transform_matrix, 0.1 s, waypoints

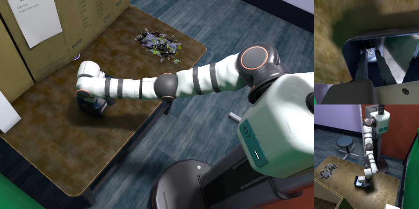R 513 -361 34, 3 1 -100, -37 -93 -2, 22. Camera 460 147 822, -23 -51 -83, -97 20 14
matrix: 0.927 -0.374 0.034 0.513 -0.374 -0.927 0.007 -0.361 0.029 -0.020 -0.999 0.034; gripper: 0.022

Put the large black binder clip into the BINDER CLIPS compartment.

matrix: 0.927 -0.374 0.034 0.514 -0.374 -0.927 0.008 -0.361 0.029 -0.020 -0.999 0.035; gripper: 0.000
